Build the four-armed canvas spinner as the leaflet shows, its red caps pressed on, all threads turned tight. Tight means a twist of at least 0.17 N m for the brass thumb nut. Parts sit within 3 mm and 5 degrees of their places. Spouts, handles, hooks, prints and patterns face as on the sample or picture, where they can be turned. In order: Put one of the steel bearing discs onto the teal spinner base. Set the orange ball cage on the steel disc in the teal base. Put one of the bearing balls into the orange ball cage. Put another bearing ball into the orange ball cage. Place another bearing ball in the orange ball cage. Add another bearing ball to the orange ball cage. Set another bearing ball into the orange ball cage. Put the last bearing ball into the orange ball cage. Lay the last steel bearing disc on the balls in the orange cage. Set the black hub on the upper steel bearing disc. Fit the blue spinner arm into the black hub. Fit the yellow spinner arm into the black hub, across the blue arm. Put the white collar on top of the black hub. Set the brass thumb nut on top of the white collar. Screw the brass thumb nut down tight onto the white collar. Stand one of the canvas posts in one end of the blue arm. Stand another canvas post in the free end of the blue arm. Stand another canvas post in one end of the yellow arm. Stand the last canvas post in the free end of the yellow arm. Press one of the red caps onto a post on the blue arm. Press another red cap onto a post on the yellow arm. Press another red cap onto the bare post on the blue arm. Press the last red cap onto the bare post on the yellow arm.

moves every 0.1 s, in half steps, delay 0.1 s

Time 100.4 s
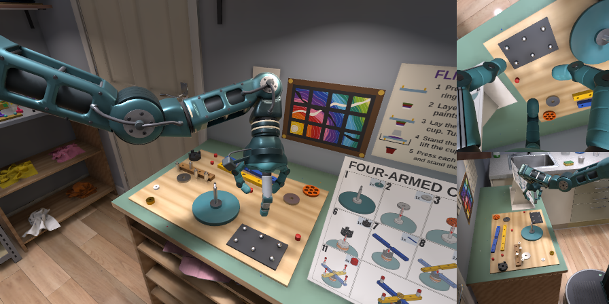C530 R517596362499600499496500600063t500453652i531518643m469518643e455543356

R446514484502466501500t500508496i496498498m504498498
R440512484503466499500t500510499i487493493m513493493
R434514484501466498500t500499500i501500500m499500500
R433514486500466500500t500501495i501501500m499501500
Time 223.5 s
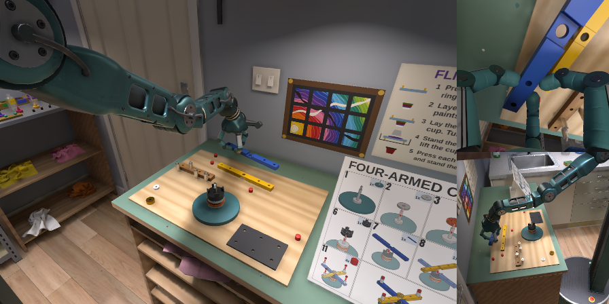C530 R504618458500600500432500426024t500474637i515509634m486508635e466551385

R500462500i497495497m505492495e500462500
R500464500i498495497m505492495e501462498
R500462500i498495498m504492496e501464498
R500464500i498495498m504492496e501464498
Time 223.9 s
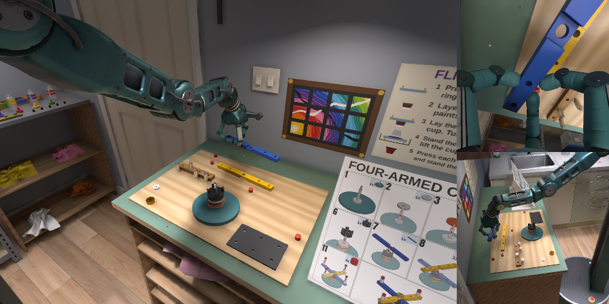C530 R504610458500600500432500426024t500474636i515509634m486508635e466543385

R498472499i498495498m504492496e500462500
R500484500i498495497m504492495e501466503
R500494500i498495497m504492495e502482501
Ri498495498m504492496e501498498
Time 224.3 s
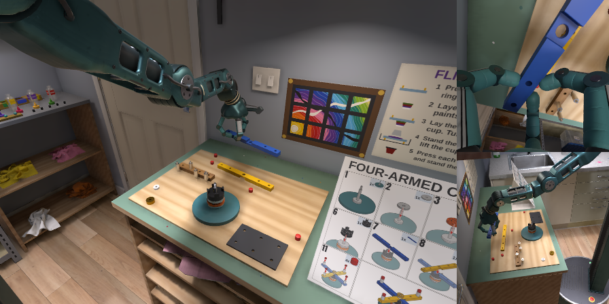C530 R504605458500600500432500426024t500474636i515509634m486508635e466535385

Ri499495498m504492496
Ri499495498m503491496
Ri499495498m503491496
R493500489500498500500t500512493i499495498m503491496
R485500476i499495498m503491496
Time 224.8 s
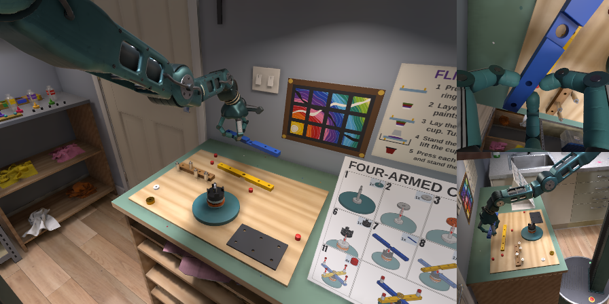C530 R504605458500600500432500426024t500474636i515509634m486508635e466535385

R474500458500496500500i499495498m503491496
R463498439500496500500i499494498m503491496
R454500422500494500500i500494498m503491496
R449500411500494500500i500494498m503491496
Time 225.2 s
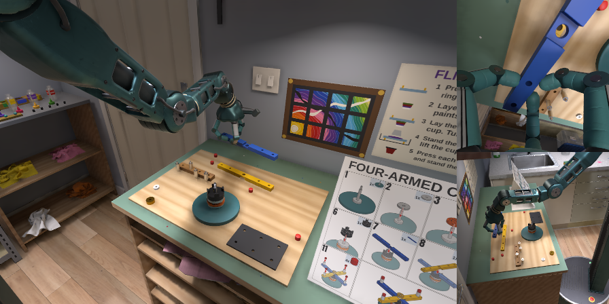C530 R499605449500600500434500425024t500474636i515509634m486508635e461549375

R444500408499492502500i500494498m503491496
R443500405497492501500i500494498m503491496
R443500405498492499500i500494498m503492496
R443502405500492500500i500494498m503492496
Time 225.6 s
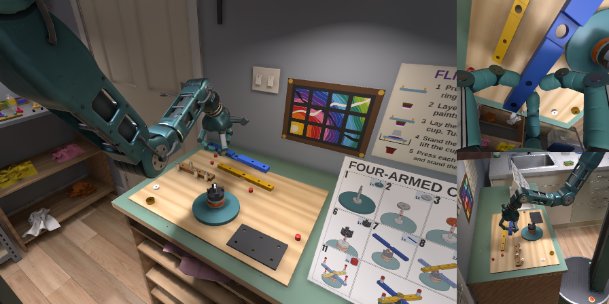C530 R488605429500600501439501421024t500474636i515509634m486508635e453564356

R444502408499492502500i500494498m503492496
R448500415497494501500i500494498m503492496
R458500431497494501500i501493498m503492496
R472504453i501493498m503492496
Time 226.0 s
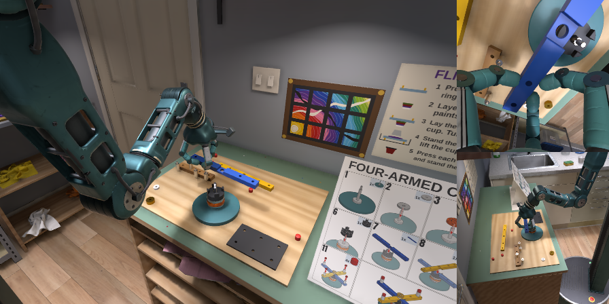C530 R476605409500600501443501418024t500474636i515509634m486508635e445572337

R484504473i501493498m503492496
Ri501493498m503492496
R500500500i501493498m503492496
Ri501493498m503492496
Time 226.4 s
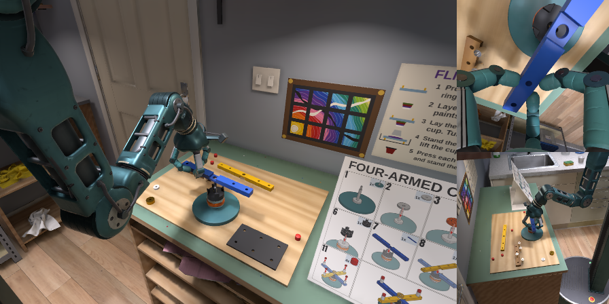C530 R472605402500600500444500417024t500474636i515509634m486508635e442573330

R500500500500498500500i501493498m503492496
Ri501493498m503492496
Ri501493498m503492496
R500500500498500499500i501493498m503492496
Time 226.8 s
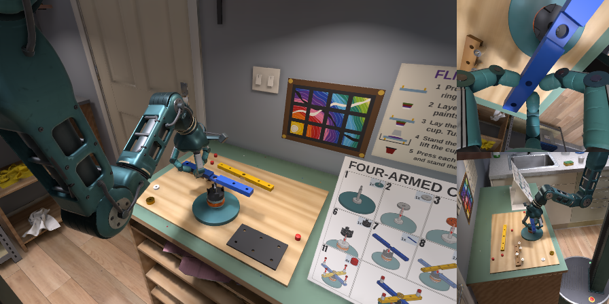C530 R472606402500600500445500416024t500474636i515509634m486508635e442573330

R500502500496500501500t500512492i501493498m503492496
R500504500496498501500i501493498m503492496
R498508499496498501500i501493498m503492496
R498514499496498501500i501493499m503492497
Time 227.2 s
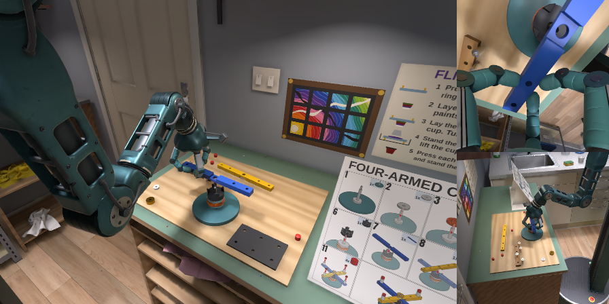C530 R472606402499600498446498416024t500474636i515509634m486508635e442573331

R498522499i501493499m503492497
R500526500i501493499m503492497
R500524500i501493498m503492496
R500520500i501493498m503492496
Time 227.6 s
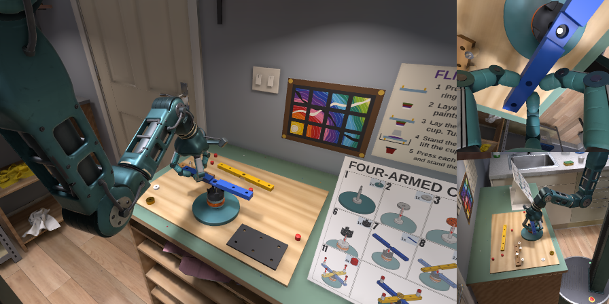C530 R471610402499600496446496416024t500474636i516509634m486508635e442573330

Ri501493498m503492496
Ri501493498m503492496
Ri501493498m503492496
Ri501493498m503492496
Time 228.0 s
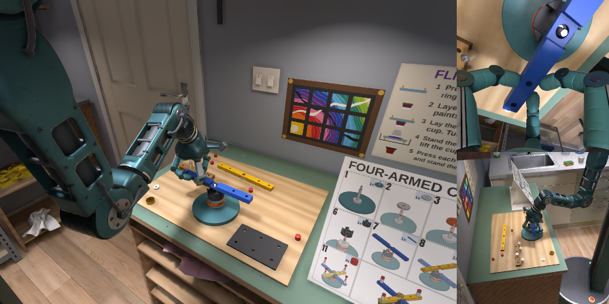C530 R471613402499600496446496416024t500474636i516509634m486508635e442573330

R500500500i501493499m503492496
R498502499497500501500i501493499m503492496
R497506501i501493499m503492496
R499508502i501493498m503492496
R500510500499500502500i501493498m503492496
R500514500i501493499m503492496
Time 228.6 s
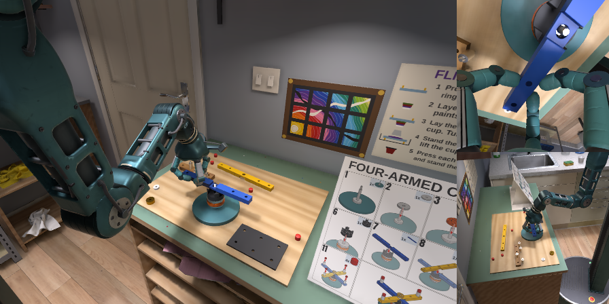C530 R471614402499600495446495416024t500474636i516509634m486508635e442573330

R500516500i501493499m503492496
R500514500i501493499m503492496
R500510500i501493499m503492496
R500506500i501493499m503492496
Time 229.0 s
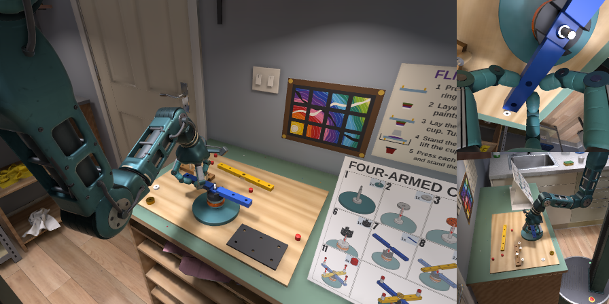C530 R471617402498600495446494416024t500474636i516509634m486508635e442573330

Ri501493499m503492496
Ri501493499m503492496
Ri501493499m503492496
Ri501493499m503492496
Ri501493499m503492496
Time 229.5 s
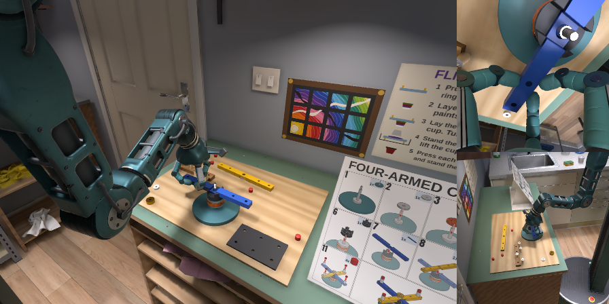C530 R471618402498600495446494416024t500474636i516509634m486508635e442573329

Rt500507496i500497499m502496498
Rt500501500i500499500m500499500
Rt500499500i501500500m499500500
Rt500498500i502501500m498501500
Rt500498499i503501500m498501500
Rt500498499i503502500m497502500
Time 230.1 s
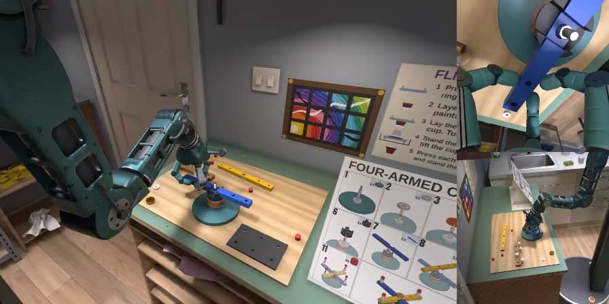C530 R471618402498600495446494416027t500472636i516509634m485509635e442573329

Rt500496500i506504501m492505500
Rt500498501i506503502m492504501
Rt500501501
Rt500503500i503502501
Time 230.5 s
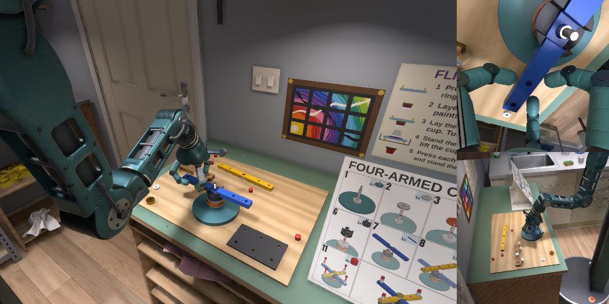C530 R471618402498600495446494416040t500468636i523513635m477513636e442573329

hold
R502496501503500499500t500499500i503502500m497501500
R503488503508500496500t500499500
R510480514510500495500
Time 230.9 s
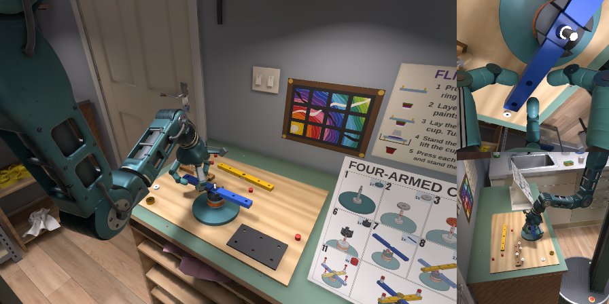C530 R471618402498600495446495416041t500471636i525514636m475514636e442573329

R523478533507502498500
R537484554502504501500
R548498571500506500500
R554512579500506500500
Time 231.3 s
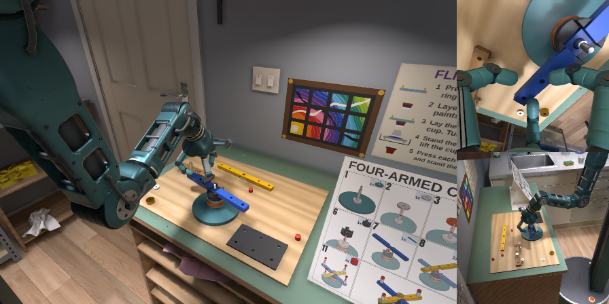C530 R477614411500600500445500417045t500470636i527515636m474515636e444573335

R554520579500506500500
R552524578501506498500
R554526579503506499500
R551530574503506499500
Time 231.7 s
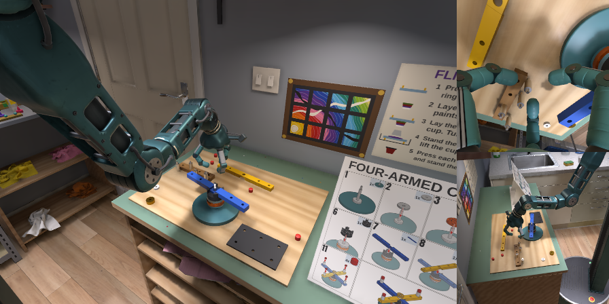C530 R488618428500600499441499419045t500470636i527515636m474515636e452566352

R547534568501506498500
R537534554501506498500
R525524538
R514516522
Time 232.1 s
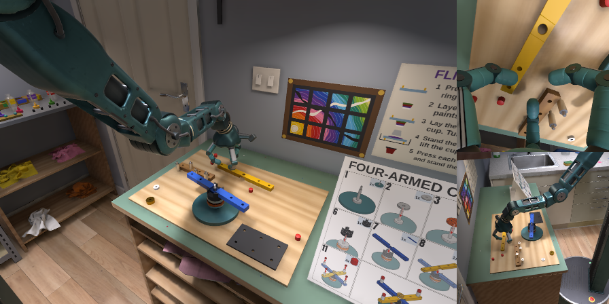C530 R497625442500600499438499422045t500470636i527515636m474515636e459555368

hold
hold
hold
hold
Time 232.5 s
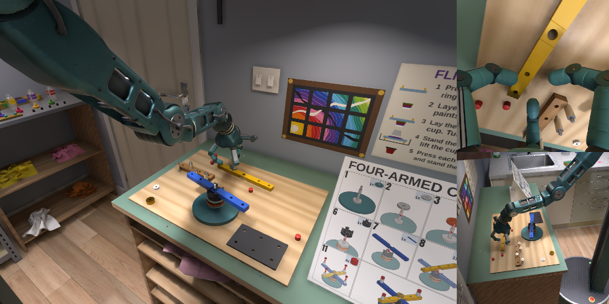C530 R498626444500600500437500422045t500470636i527515636m474515636e461552372

R499510502
R499520502
R499528502
R501534503
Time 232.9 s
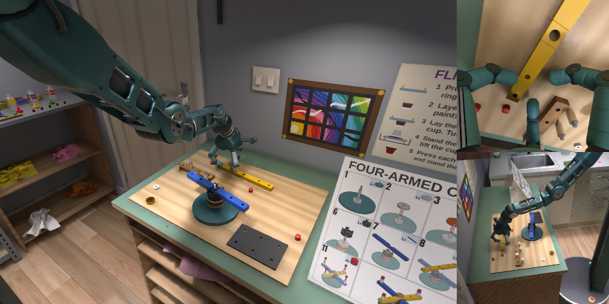C530 R498629444500600500437500422045t500470636i527515636m474515636e462551372

R502530501
R500520500502502501500
R500510500
R500504500500500500500
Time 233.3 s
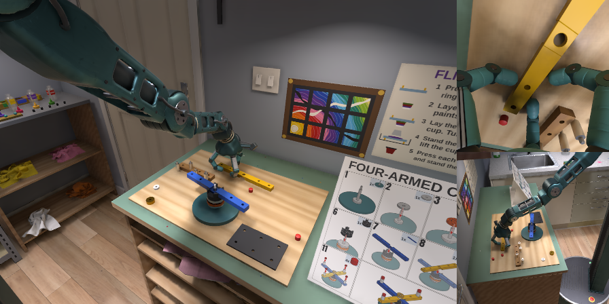C530 R498635444500600500437500422045t500470636i527515636m474515636e464546376

hold
hold
Rt500504500i498499500m502499500
Rt500506500i496498500m504498500
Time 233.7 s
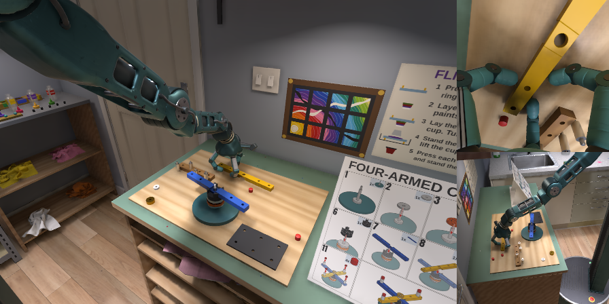C530 R498635444500600500437500422045t500470636i527515636m474515636e464545377

hold
Rt500503500i496498500m504498500
Rt500502500i496498500m504498500
Rt500498500i496498500m504498500
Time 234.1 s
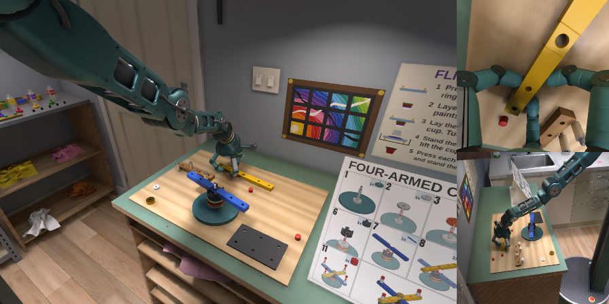C530 R498635444500600500437500422034t500475636i522513636m478513636e464545377

Ri501500500m504497500
Rt500498500m502499500
Rt500504499i496498498m504498498
Rt500508497i490494495m507496495
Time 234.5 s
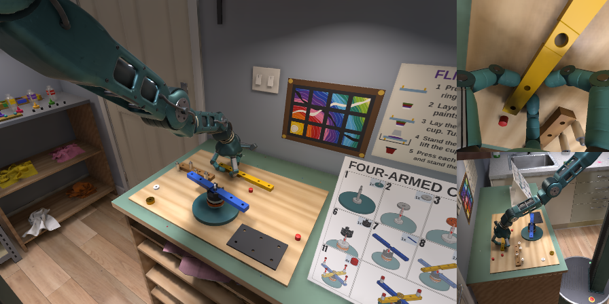C530 R498635444500600500437500422033t500473636i522513636m481511637e464545377

Rt500510495i487493493m511494492
hold
Rt500511495i492495496m509495495
Rt500512494i494496497m506496497
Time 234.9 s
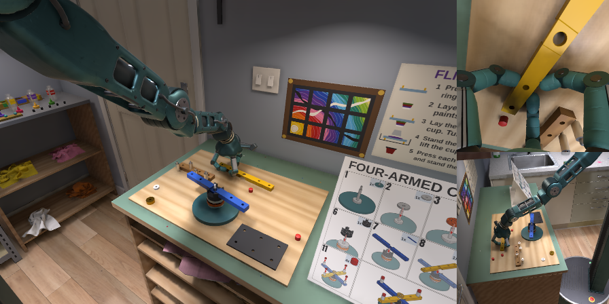C530 R498635444500600500437500422024t500474637i515509634m485509634e464545377

Rm506496497
R500500500e500496500
R500490500e500488500
R500474500t500512493i494496496m506495496e500472500
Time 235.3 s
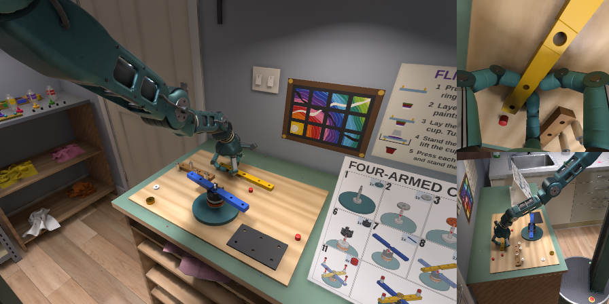C530 R498635444500600500437500422024t500474637i515509635m485509635e464545377

R500460500i494495495m506495496e499466496
R499454497i494495495m505495496e496468492
R499458497i494495495m505495496e499460497
R500470500i494495495m505494496e503458505
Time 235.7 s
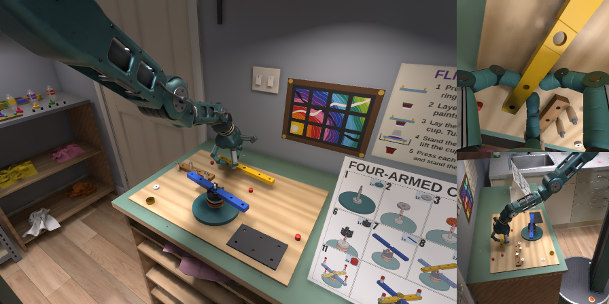C530 R498626444500600500437500422024t500474637i515509635m485509635e464539377

R500488500i495495496m505494497e503476505
Ri495495496m505494497e501496503
Ri495495495m504494496
Ri495494495m504494496
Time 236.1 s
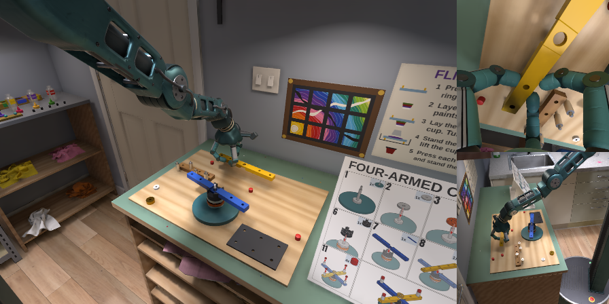C530 R498624444500600500437500422024t500474637i515509635m485509635e464533377

Ri495494495m504493496
R501498498500502500500t500513492i495494495m504493496
R499494496500506500500i495494495m504493496
R499488489500514500500i495494495m503493496
R498480480500522500500i495494496m503493497
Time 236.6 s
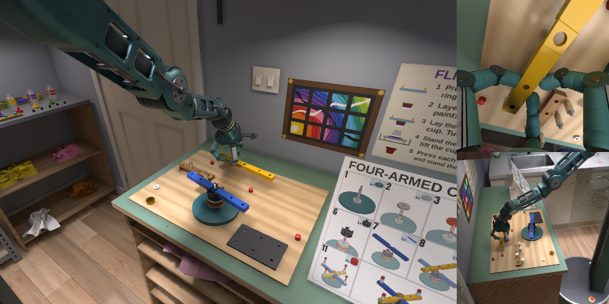C530 R498623444500600500436500424024t500474637i515509635m485509635e463535376

R498474474500530500500i496494496m503493497
R499470470500536500500i496494496m503493497
R499468470500538500500i496494496m503493497
R497468470498538499500i496494496m503493497
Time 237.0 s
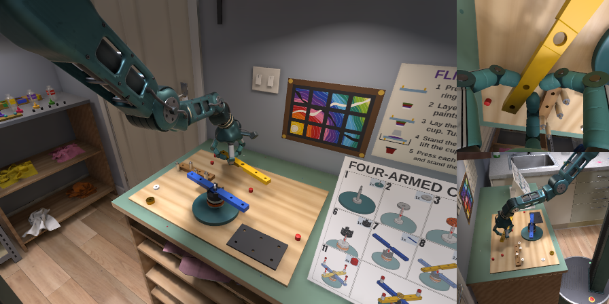C530 R498618439500600501421500439024t500474637i515509635m485509635e459543369

R497468472498538499500i496494496m502492497
R499468472498538499500i496494496m502492497
R499470470500538500500i496494496m502492497
R499474470500536500500i497494496m502492497
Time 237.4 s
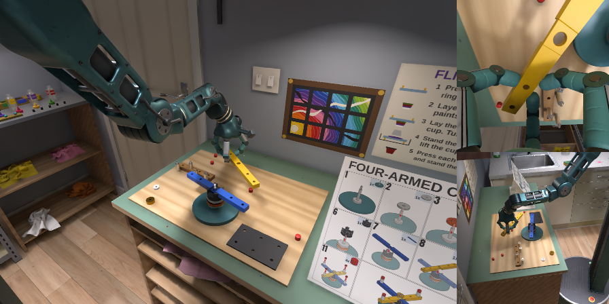C530 R498611432500600500407500464024t500474637i515509635m485509635e457547365

R499480470497536501500i497494496m502492497
R499484470497538501500t500513491i497494496m502492497
R499488472500538500500i497494496m502492497
R499492472498538499500i497494496m502492497
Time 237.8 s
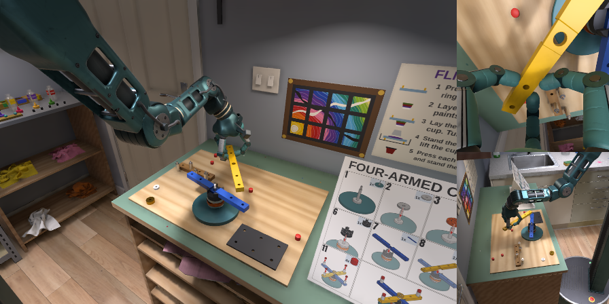C530 R498606426500600501400500491024t500474637i515509635m485509635e456548363

R497492470497538501500i497494497m502492498
R497492470499538502500i497493497m502492498
R499494470500536500500i498493497m502492498
R499494470498536499500i498493497m502492497
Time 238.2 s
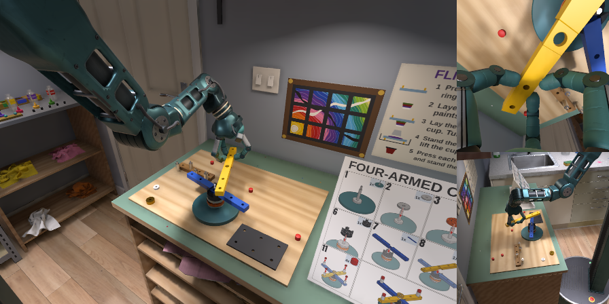C530 R497604419500600501402499520024t500474636i515509635m485509635e455549361

R499496470498538499500i498493497m502493497
R499500472500538500500i498493497m502493497
R499506472499536502500i498493496m502493497
R499508472497534501500i498493496m502493497
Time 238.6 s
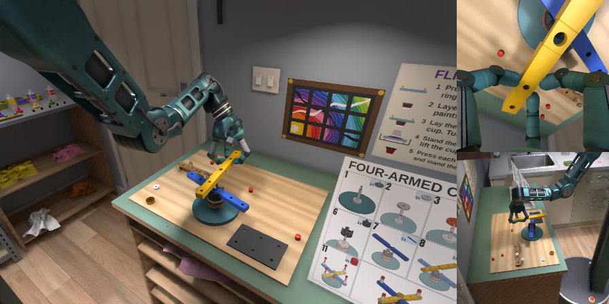C530 R497604413500600501411500546024t500474636i515509635m485509635e456550360

R500506475498532499500i498493497m502493498
R499506483500524500500i498493497m502493497
R499504489499514502500i498493497m502493497
Ri499493497m502493497
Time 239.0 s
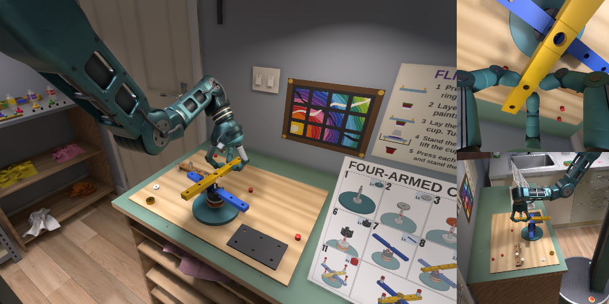C530 R497605408500600501424500565024t500474636i515509635m485509635e457550359

Ri499492497m502493497
Ri499492497m502493497
Ri499492497m502493497
Ri499492497m502493497
R500500500504500501500i499492497m502493497
R500500500505500504500i499492497m502493497
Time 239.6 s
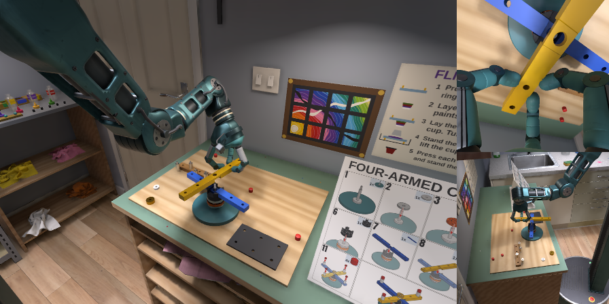C530 R497606407499600500426500567024t500474636i515509635m485509635e457550359

R500500500507500504500i499492497m502493497
R500504500505500504500i499492497m502493497
R498514499503500503500i499492497m502493497
R498522499i499492497m502493497
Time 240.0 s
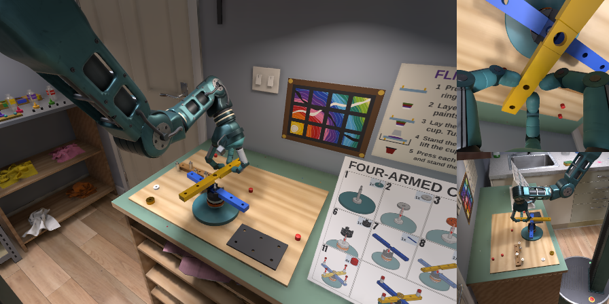C530 R497606408497600504426495567024t500474636i515509635m485509635e457551358

R501526498i499492497m502493497
R500526500i499492497m502493497
R500522500i499492497m502493497
R500516500i499492497m502493497
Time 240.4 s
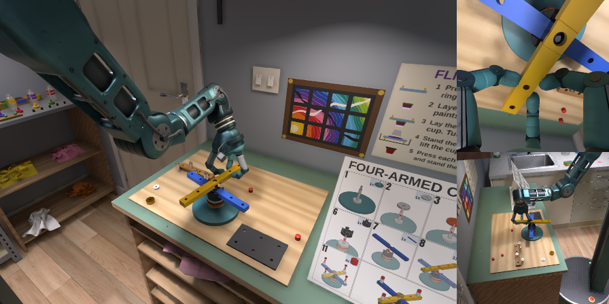C530 R497611408496600505426494567024t500474636i515509635m485509635e457551357

R500508500i499492497m502493497
Ri499492497m502493497
R500500500i499492497m502493497
Ri499492497m502493497
Ri499492497m502493497
R501502503i499492497m502493497
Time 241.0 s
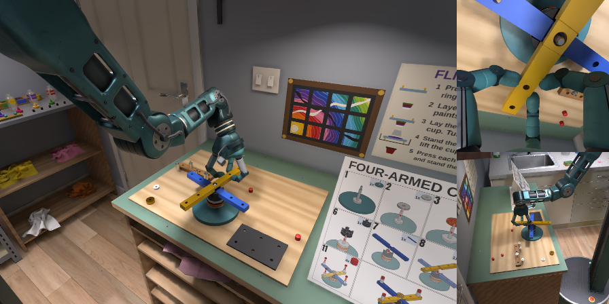C530 R497614408496600505426494567024t500474636i515509635m485509635e457551358

R501504503i499492497m502493497
R499504502i499492497m502493497
R500506500i499492497m502493497
R500506500i499492497m502493497
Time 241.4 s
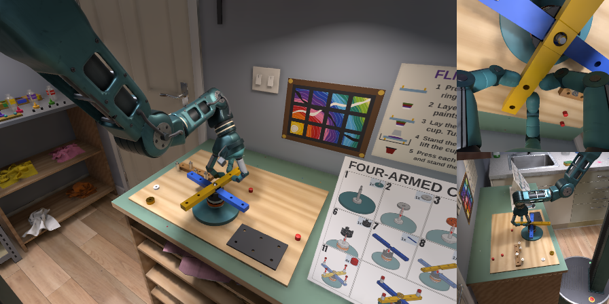C530 R497614408496600505426494567024t500474636i515509635m485509635e457551358

R500506500i499492497m502493497
R500506500i499492497m502493497
R500504500i499492497m502493497
R502504501i499492497m502493497
